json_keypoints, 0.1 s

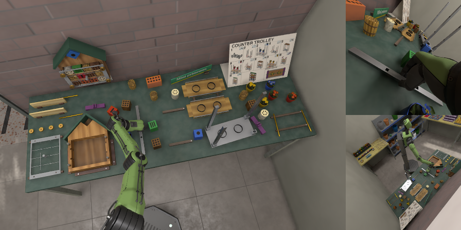R 340 -614 21, -7 -5 -100, -79 -61 8, 12, tips 13 32 124, 20 58 126, 7 58 125, -10 35 62. Base. Camera -59 -278 1381, 17 -34 -92, -90 -44 -1
{"arm": {"points": [347.8, -607.4, 141.0, 352.3, -604.1, 20.1, 327.4, -623.3, 22.7], "thumb": [13.1, 31.8, 124.0], "index": [19.9, 58.3, 125.6], "middle": [6.8, 58.4, 124.9], "ring": [-9.9, 35.4, 61.7]}, "base": [0.0, 0.0, 0.000]}

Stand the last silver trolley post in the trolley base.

{"arm": {"points": [350.6, -605.2, 164.4, 346.8, -607.2, 44.0, 331.1, -619.4, 46.4], "thumb": [20.3, 70.0, 104.6], "index": [19.7, 37.0, 116.4], "middle": [5.2, 40.3, 115.6], "ring": [-9.9, 36.1, 61.7]}, "base": [-0.3, 0.0, 0.000]}
